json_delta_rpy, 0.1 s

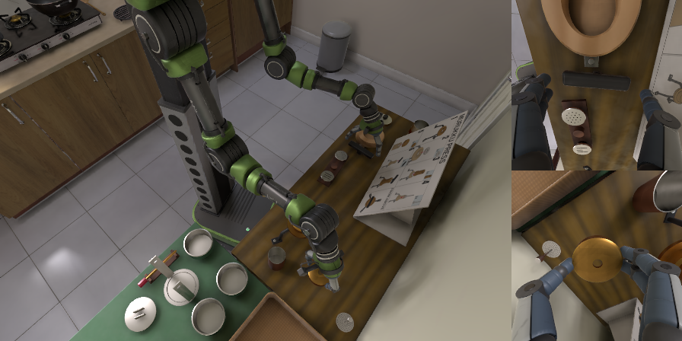R 578 -436 1016, 0 -1 -100, -77 64 -1, 62, tips 0 -39 145, 12 40 147, -12 39 147. L 593 177 933, 0 0 -100, 94 -35 0, 126, tips 0 74 145, 12 -73 147, -12 -73 147. Base. Camera 516 -705 1901, -25 50 -83, 91 41 -3

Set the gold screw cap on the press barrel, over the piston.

{"right": {"position": {"x": -11.4, "y": 16.1, "z": 21.1}, "rotation": {"roll": 0.2, "pitch": -0.1, "yaw": 1.9}, "grip": 0.37}}
